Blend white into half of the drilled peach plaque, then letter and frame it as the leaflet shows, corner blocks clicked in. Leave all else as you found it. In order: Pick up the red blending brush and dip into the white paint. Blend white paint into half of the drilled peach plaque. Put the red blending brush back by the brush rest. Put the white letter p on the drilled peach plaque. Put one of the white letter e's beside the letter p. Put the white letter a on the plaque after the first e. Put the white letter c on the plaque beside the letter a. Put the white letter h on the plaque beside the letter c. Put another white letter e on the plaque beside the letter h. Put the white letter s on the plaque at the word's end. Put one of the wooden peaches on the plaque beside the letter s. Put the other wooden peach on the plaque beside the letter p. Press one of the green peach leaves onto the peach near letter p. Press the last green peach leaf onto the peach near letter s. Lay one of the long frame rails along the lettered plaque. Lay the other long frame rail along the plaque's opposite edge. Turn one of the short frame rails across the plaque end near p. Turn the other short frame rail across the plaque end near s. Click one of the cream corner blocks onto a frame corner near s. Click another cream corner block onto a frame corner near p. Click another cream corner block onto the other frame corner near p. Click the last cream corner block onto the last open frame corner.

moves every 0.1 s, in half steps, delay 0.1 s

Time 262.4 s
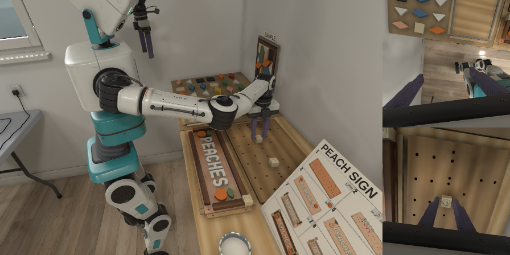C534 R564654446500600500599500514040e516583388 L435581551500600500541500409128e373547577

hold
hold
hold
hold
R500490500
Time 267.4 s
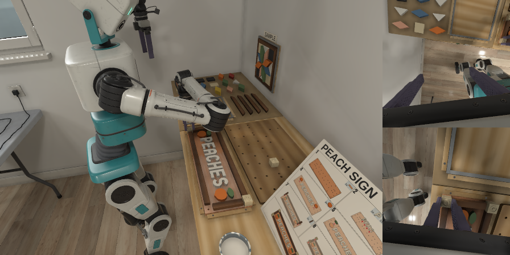C534 R486654472500600500599500514027e512594402 L435581551500600500541500409128e373547577

hold
R499500498500500500513
hold
hold
R500500500
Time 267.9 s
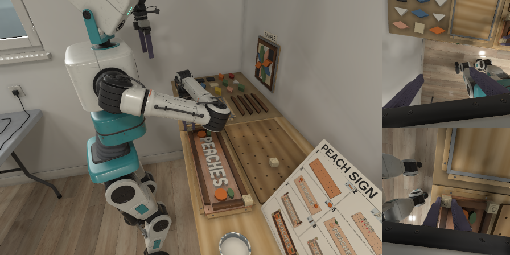C534 R486654472500600500599500514040e512594402 L435581551500600500541500409128e373547577

hold
hold
R500498500
R500486500
R505470496
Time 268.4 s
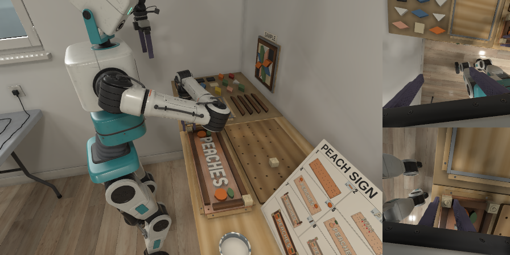C534 R486653472500600500599500514040e513593402 L435581551500600500541500409128e373547577

R526464481
R550468463
R569482446
R580492437
R585498434
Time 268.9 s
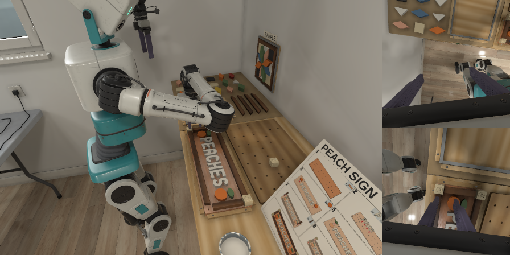C534 R496646464500600500599500514040e515588392 L435581551500600500541500409128e373547577

R588500434
R587500432
R585500434
R585500434
R585500434
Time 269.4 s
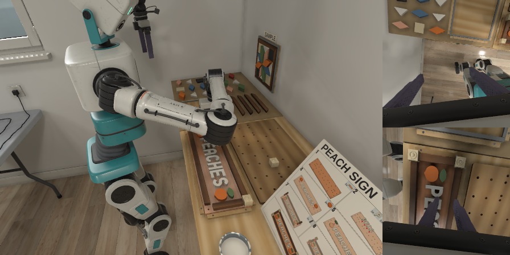C534 R522646444500600500599500514040e512583368 L435581551500600500541500409128e373547577

R586500435
R585500434
R585500434
R585500434
R585500434500498500500
